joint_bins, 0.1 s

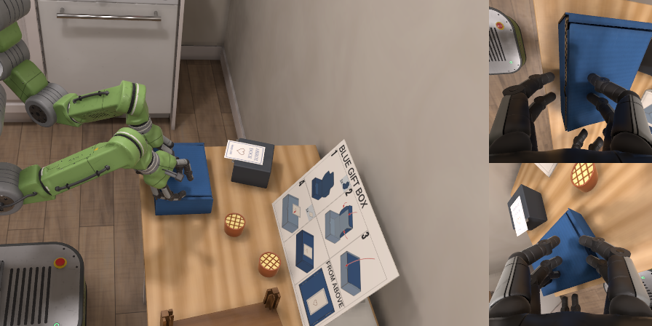R joints -2 -41 75 85 162 101 -78, 522 -128 113, 57 24 -79, -46 -70 -54, 28, tips 19 -23 146, 18 21 146, -18 34 146, -18 -22 146. L joints -35 -6 46 87 52 -150 -88, 464 -24 78, 27 0 -96, 96 0 27, 50, tips 18 33 146, 18 -32 147, -18 -32 147, -18 36 147. Torso joints 712. Base. Camera 360 -1131 1264, 22 67 -71, 98 -16 14

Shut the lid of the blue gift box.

131 126 128 132 130 126 131 0 128 136 125 128 118 123 128 117 124 128 138 123 129 128 127 126 129 128 128 103 128 128 128 128 128 128 128 128 128 128 128 128 128 128 128 128
